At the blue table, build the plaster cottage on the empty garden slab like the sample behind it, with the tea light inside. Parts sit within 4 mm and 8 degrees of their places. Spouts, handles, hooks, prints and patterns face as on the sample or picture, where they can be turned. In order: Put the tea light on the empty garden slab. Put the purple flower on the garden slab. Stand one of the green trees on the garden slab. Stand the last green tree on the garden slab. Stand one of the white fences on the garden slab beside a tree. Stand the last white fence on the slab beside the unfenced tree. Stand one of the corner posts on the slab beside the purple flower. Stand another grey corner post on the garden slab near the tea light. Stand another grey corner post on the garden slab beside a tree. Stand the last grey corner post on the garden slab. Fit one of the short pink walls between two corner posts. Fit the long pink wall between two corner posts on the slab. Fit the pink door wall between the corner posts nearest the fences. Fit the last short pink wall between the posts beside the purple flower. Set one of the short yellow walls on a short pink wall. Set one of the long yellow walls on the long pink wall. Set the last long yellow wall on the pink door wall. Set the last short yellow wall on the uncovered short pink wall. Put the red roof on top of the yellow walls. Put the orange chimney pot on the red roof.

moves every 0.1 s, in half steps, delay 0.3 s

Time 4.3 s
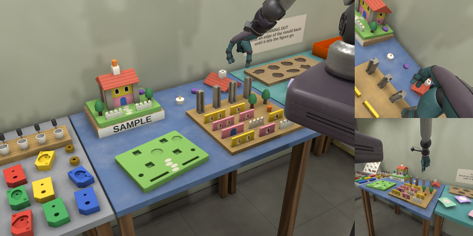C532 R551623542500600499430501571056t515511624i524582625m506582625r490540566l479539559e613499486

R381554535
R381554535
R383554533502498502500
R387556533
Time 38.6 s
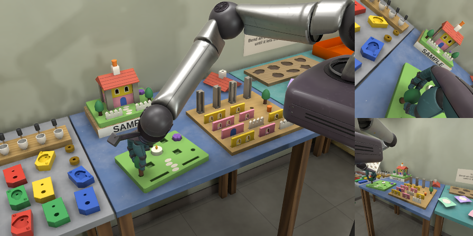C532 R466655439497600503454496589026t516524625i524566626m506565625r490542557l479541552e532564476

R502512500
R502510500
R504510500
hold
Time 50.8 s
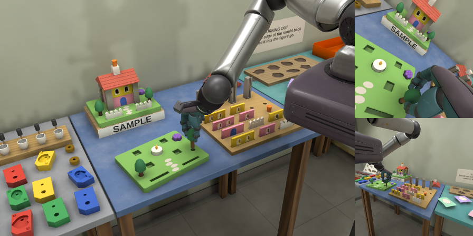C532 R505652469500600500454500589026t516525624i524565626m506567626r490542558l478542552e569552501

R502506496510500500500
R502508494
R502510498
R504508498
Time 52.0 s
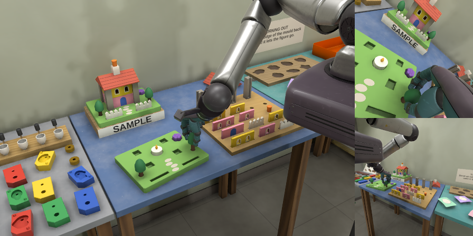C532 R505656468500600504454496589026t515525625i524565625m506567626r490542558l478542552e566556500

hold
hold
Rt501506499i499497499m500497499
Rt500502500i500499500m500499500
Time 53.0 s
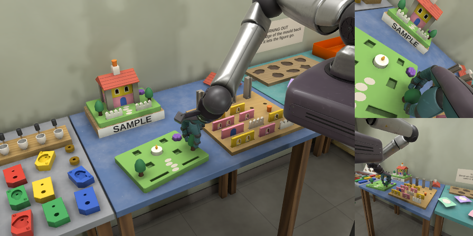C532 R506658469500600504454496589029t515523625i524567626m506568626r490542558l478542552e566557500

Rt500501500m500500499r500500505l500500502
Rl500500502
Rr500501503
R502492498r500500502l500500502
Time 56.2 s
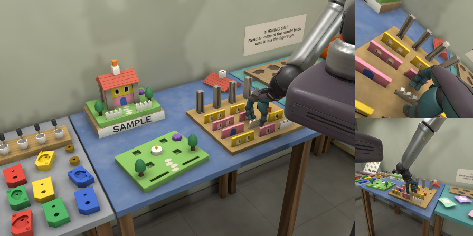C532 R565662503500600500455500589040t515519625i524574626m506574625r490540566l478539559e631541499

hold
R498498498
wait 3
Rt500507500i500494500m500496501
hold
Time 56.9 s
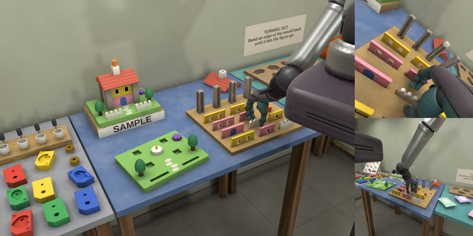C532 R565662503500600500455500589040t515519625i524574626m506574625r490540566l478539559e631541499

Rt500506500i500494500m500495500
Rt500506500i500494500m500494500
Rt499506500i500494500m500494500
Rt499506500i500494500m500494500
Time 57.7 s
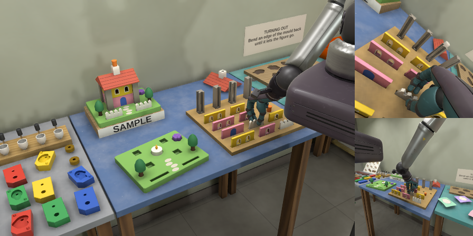C532 R564662503501600500455500589015t515532625i524562626m506563626r490540566l478539559e631541499

Rt500501500i500498500m500495500
Rt500503499m500500499
Rt501509497i499498499m500499499r500500498l501500498
Rr500500497
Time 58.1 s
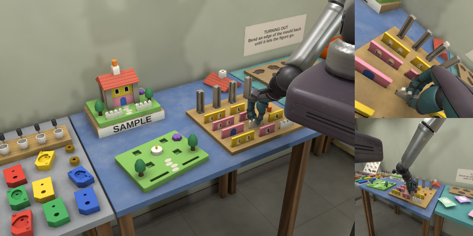C532 R565662503501600500455500589004t515536625i525556626m506557625r490540566l478539559e631541499

Ri499496499m500497499r500500497l501500497
R500490498i499495498r500500497
R500480496t500506498r500500497l500500498
R500462496l500500498
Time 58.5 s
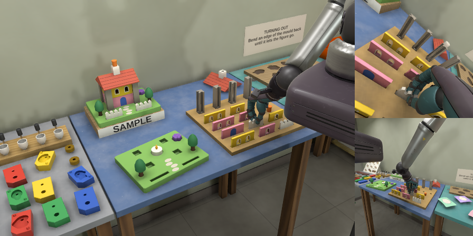C532 R565662503501600500455500589004t515538624i524556626m506557625r490540564l479540558e631541499

R496444492
R484424484500498500500t501507498i499497499r500501499l500501499e488426486
R465410471e474418487
R441412452500496500500
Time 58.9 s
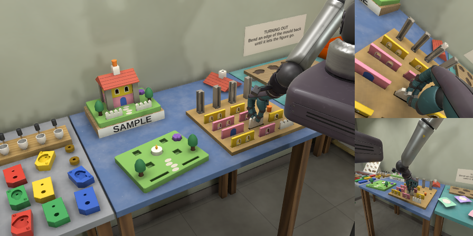C532 R564658502500600501455500589004t515537624i524555625m506557625r490540561l479540555e630539498

R418424436500496500500r500501499l500500499
R402448423500494500500e399484523
R392468415500494500500e385512531
R389484411500494500500e375534534
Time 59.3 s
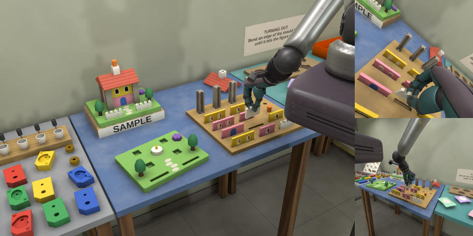C532 R558644497500600501454500589003t515538624i524555625m506557625r490541560l478541554e626526497

R387492409500494500500e363546528
R387498409500494500500e356550518
R387500409500494500500e354552506
R387500411500494500500e356548494
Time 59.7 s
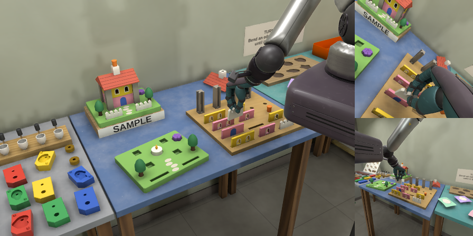C532 R540639484500600500451500587003t515538624i524555625m506557625r490541559l478540553e608526501

R387500409500494500500e359546484
R387500409500494502500e363542474
R387500409500494502500e369544464
R389500411500494502500e377542455
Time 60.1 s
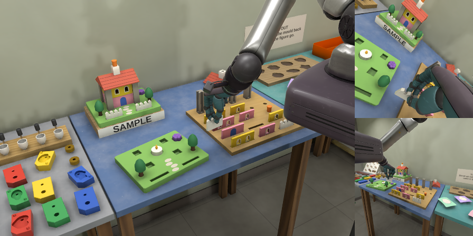C532 R524639471500600500449500586003t515538624i524555625m506557625r490541559l478540553e585534503

R392504413500494500500e385538451
R396512415500494500500e390538445
R400520421500494500500e400540443
R410536426500494500500e410550440
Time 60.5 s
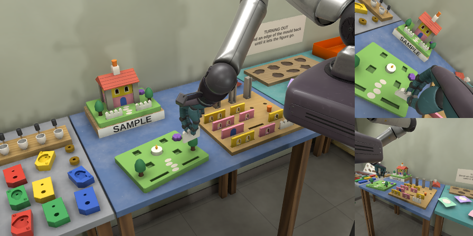C532 R502639455500600501445499584003t515538624i524555625m506557625r490541559l478540553e562541498

R420550438
R443562454500496502500
R463566469
R484556484
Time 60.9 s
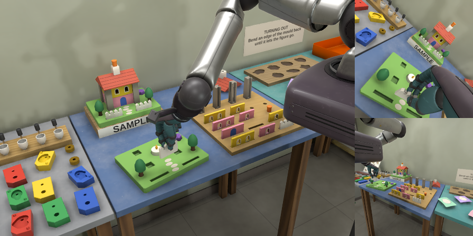C532 R485644442501600501443500582003t515538624i524555625m506557625r490541559l478540553e545548488

R496540494
R500522498t502507498m500496498
hold
hold
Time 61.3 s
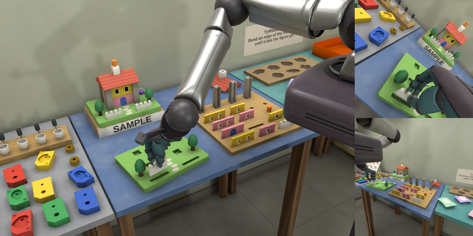C532 R479654437500600501441500581003t515538624i524555625m506557625r490541559l478540553e536556481

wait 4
R504498502
R506496502
hold
R504498500
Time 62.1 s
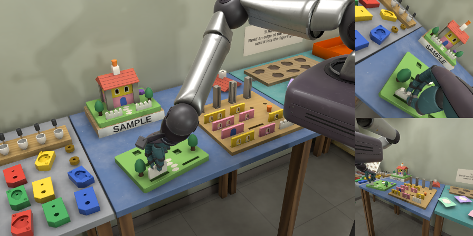C532 R479656437500600501442499581003t515537624i524555625m507556625r490541559l478540553e536558480

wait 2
R504500502494502498500
R506502502490504498500
R504504504490504498500
R504506502
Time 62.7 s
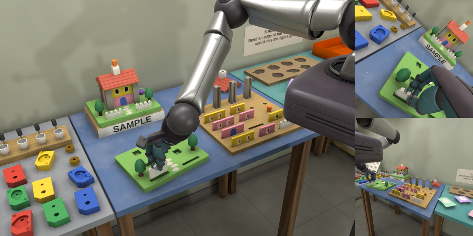C532 R479656437500600501442499581003t515537624i524555625m507556625r490541559l478540553e536558480

R502506500
R502506500
R502506500e502508502
R504506500e502512500
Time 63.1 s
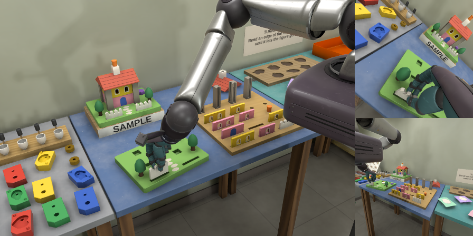C532 R479657437501600496443504582003t515537624i524555625m507556625r490541559l478540553e538559482

R504506500
R502508500
R502512500
R502512500
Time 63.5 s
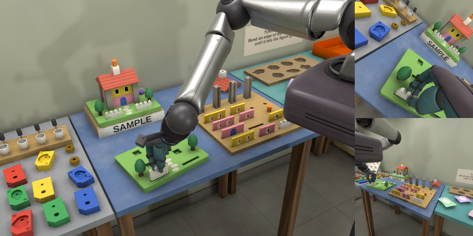C532 R479658437501600496443504582003t515537624i524555625m507556625r490541559l478540553e538560482

R502512500
R502510500
hold
hold
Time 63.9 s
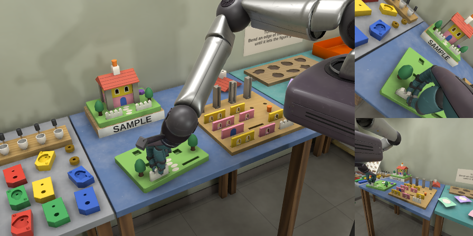C532 R479660437501600496443504582003t515537624i524555625m507556625r490541559l478540553e538561482

R504502500m499498499
hold
hold
Rt501503500i500498500m500499500
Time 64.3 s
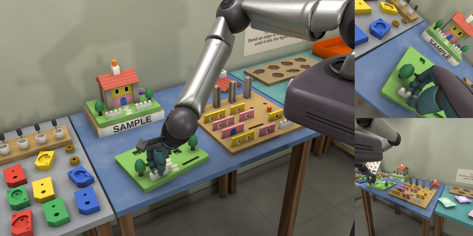C532 R479661437501600496443504582003t515538624i524555625m506556625r490541559l478540553e537562482

Rt500499500i500499500m501500500
Rt500498500i500502500m501502500
Rt500496500i500504500m500504500
Rt500491500i501511500m500510500r500500502l500500502
Ri500509500m500508501l500500503
Rl500500503
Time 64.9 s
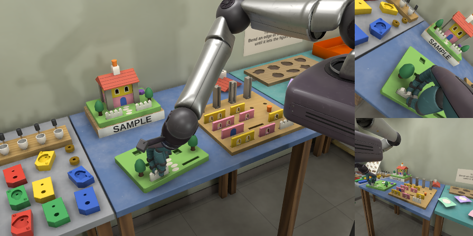C532 R480662437501600496443504582007t515535625i524557626m507558625r490541559l478540553e537562482

Ri499501500m500501500r500500502
Rl500500502
Rr500500502
R502494500r500500502
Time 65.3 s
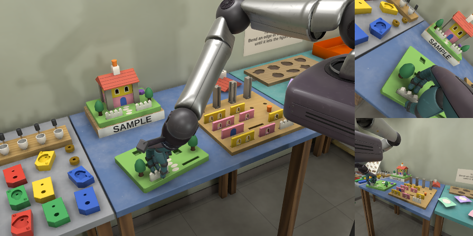C532 R480662437501600496443504582024t515527625i524566626m507566626r490541562l478540556e537562481

R502486500r500500502l501500501
R504470500t500501500
R506452502r500499501l500499501
R520436509r500499501l500499501e519460519
R543428523r500499501e537452537
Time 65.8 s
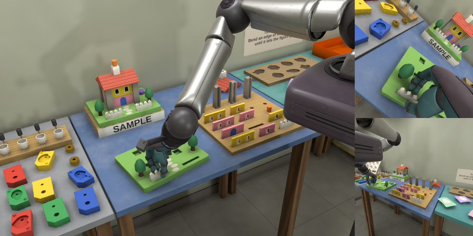C532 R480661437501600496443504582024t515527625i524566626m507566625r490541564l478540558e537562482

R571432540502502500500e559448550
R595446551e576448558
R612466561502504500500e586458558
R618484565e594466555
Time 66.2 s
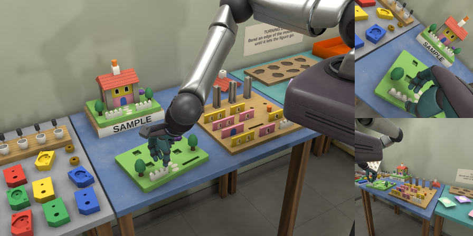C532 R483651439501600496443504582023t515528625i524566626m507566625r490540566l478539559e540556485

R620494567500506500500e599472551
R622502567e605472547
R622504567502504500500e607470543
R622506565502504500500e609472535
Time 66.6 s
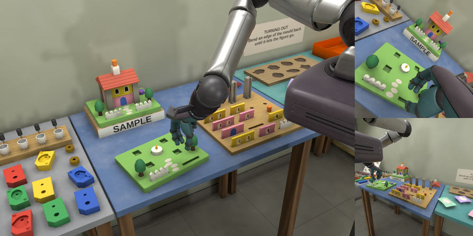C532 R501645449500600497445503583023t515528625i524566626m507566625r490540566l478539559e554548494

R622506565502504500500e615470529
R622508565e621470521
R622508567502504500500e624466515
R620508565502506500500e626462508
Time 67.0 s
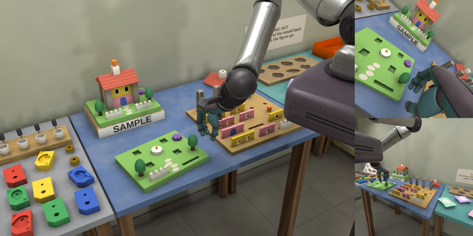C532 R521646461500600497447502585023t515528625i524566626m507566625r490540566l478539559e571544501

R620508565e626460496
R620506565e632452486
R622506567502504500500e631452476
R622506565e629452466
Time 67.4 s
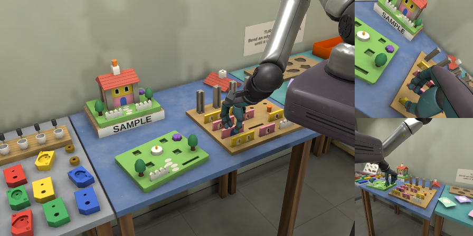C532 R538647470500600498448501586023t515528625i524566626m507566625r490540566l478539559e592538505

R620508565502506500500e623454461
R618510563e617458453
R616512563e609466447
R614514559500504500500e601472445
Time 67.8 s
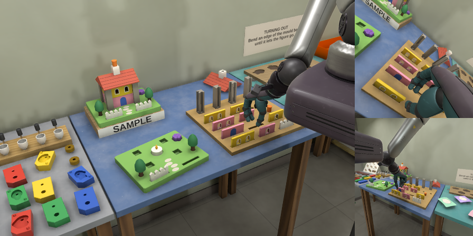C532 R558649481500600499450501587023t515528625i524566626m507566625r490540566l478539559e614530501

R606520555502504500500e589484451
R595526549502504500500e577500458
R575536540e561518472
R551546527500502500500e542536489
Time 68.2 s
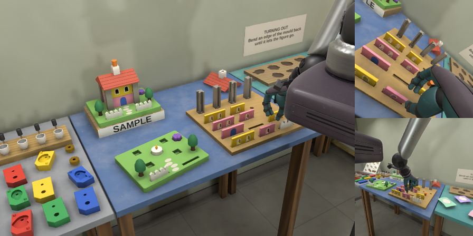C532 R579651493500600499453500588023t515528625i524566626m507566625r490540566l478539559e632524493

R526546513e522544501
R508540504e510542508
R502526500e504530506
R500514498e502518504
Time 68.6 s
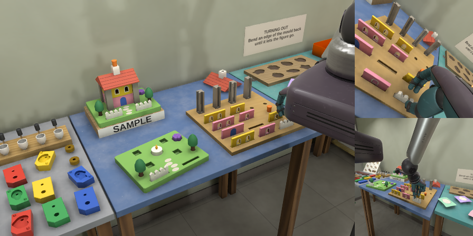C532 R591657500499600500454500589023t515528625i524566626m507566625r490540566l478539559e643526488

Re500508502
hold
hold
hold
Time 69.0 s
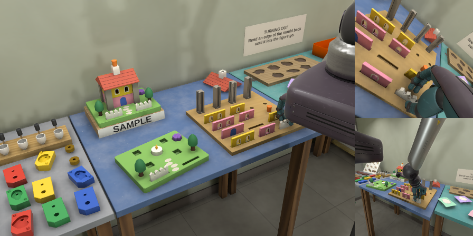C532 R592662500499600500454500589023t515528625i524566626m507566625r490540566l478539559e645531489

hold
R498498498
R496500498
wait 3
Rt500506500i500494500m500495500
hold
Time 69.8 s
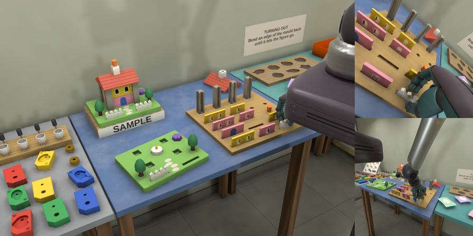C532 R591662500500600500454500589023t515528625i524566626m507566625r490540566l478539559e645532489

Rt500506500i500494500m500495500
Rt500506500i500494500m500495500
Rt500505500i500494500m500495500
Rt500506500i500493500m500495500
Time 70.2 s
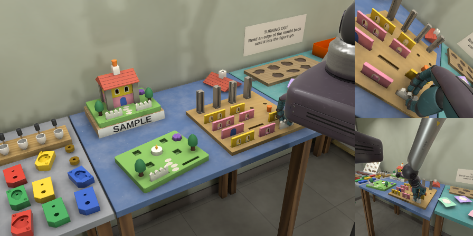C532 R591662500500600500454500589013t515533625i524561626m507562625r490540566l478539559e644532489

Rt500501499i500498499m500495500
Rt500503499i499497499m500499500
Rt501510497i499495498m499498498r500500499l501500499
Rt501512497r500500497l501500497
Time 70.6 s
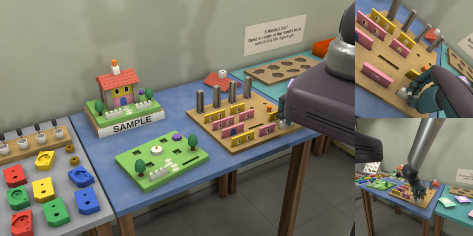C532 R591662500500600500454500589005t515536625i524556627m507557626r490540566l478539559e644532489

R500498498t501510497
R500490498i498494498m500497499r500500497l500500497
R500480498r500500497
R498462498
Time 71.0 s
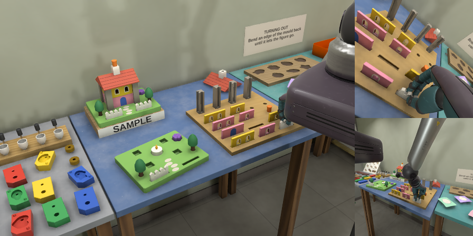C532 R591662500500600500454500589003t515537625i525555626m506556625r490540564l479539557e644532489

R494444496r500501498l500501498
R482424491e479424481
R463414479500498500500e464416483
R431428462500496500500r499501499e440438506
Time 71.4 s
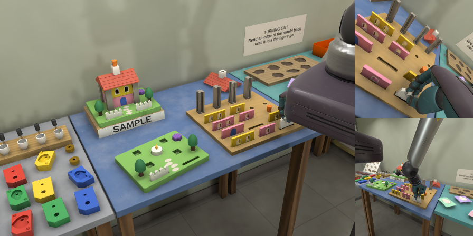C532 R591658500499600500454500589003t515537625i524555626m506556625r491540561l479539555e644529489

R405452449500494500500e415472530
R384476439500494500500e397508553
R378490435500494500500e386530561
R374496432500494500500e378546561
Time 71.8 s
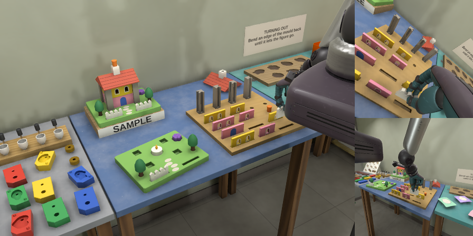C532 R586647498499600500454500589003t515537625i524555626m506556625r490541559l479540554e639516486

R374500430500494500500e370552556
R374500430500494498500e363554546
R376500431500492500500
R376500431500492500500
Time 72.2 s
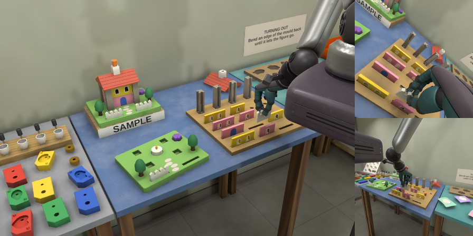C532 R566644488499600500450500587003t515537625i524555626m506556625r490541559l478540554e621519496

R376500431e360548510
R374500432500494500500e360544498
R374500432500494500500e368542490
R374500432500492500500e373540480
